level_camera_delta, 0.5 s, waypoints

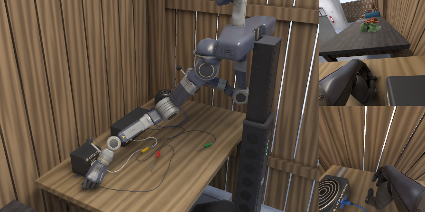R 161 915 2053, -35 88 31, 65 0 76, 11, tips 17 29 106, 17 66 108, 7 43 74, -10 40 66, -21 39 59. L -351 1052 1311, -46 88 10, 21 0 98, 0, tips 18 -35 105, 19 -56 107, 6 -44 69, -10 -40 61, -21 -39 55. Base. Camera 1048, 0 44 90, 100 1 0

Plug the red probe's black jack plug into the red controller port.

R500500500500500500501i500500500m500500500r500500500l500500499 L503475498500500500499t501492497i502508496m500500494r499499495l500499496 B500500500
